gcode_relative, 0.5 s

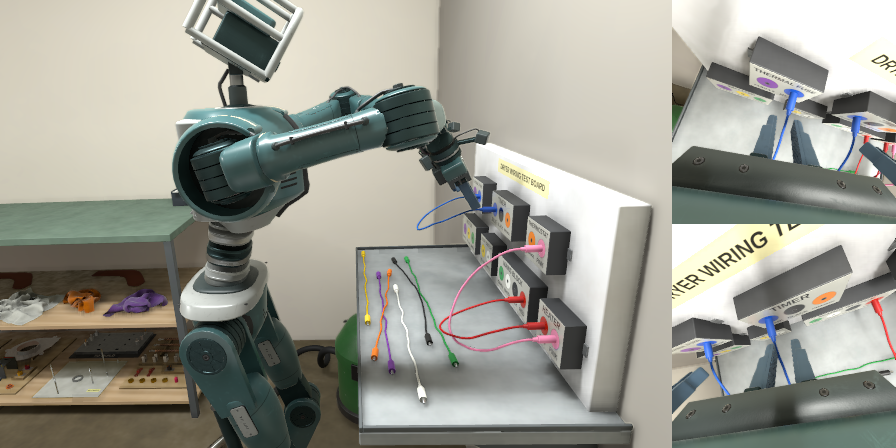R 538 31 252, 51 12 -85, -8 -98 -19, 21. L 538 193 252, 52 -12 -84, 7 -98 19, 21. Base. Camera 263 -964 507, -4 96 -29, 100 3 -4

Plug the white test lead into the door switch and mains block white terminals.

T1 G91 G1 X-55.5 Y-65.5 Z1.1 A-2.3 B1.3 C-19.7 S21.1
T2 G91 G1 X-58.1 Y10.5 Z1.9 A2.5 B1.6 C18.7 S21.5
